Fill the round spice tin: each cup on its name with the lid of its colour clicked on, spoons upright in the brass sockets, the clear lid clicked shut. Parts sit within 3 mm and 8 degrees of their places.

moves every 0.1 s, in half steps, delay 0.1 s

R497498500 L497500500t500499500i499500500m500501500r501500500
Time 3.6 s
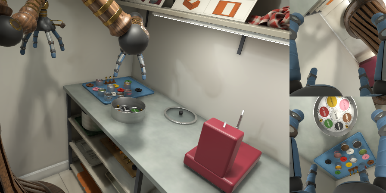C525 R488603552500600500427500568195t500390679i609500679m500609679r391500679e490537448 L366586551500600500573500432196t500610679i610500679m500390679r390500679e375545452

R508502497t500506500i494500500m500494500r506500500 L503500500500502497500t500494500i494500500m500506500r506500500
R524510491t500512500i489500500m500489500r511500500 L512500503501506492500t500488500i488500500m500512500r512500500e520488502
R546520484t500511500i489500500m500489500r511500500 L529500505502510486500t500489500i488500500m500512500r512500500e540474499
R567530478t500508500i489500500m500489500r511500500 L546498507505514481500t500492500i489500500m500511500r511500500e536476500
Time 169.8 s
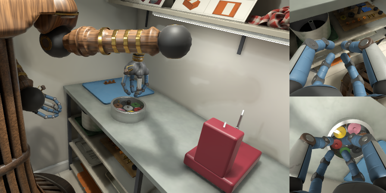C525 R497622522500600499468501595036t500472679i528500679m500528678r472500679e523531424 L379684554584549522551440439029t500525678i524500678m500476678r476500678e384618464

hold
hold
hold
hold
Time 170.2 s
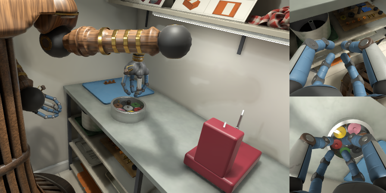C525 R497622522500600499468501595036t500472679i528500679m500528678r472500679e523531424 L379684554584549522551440439029t500525678i524500678m500476678r476500678e384618464

done
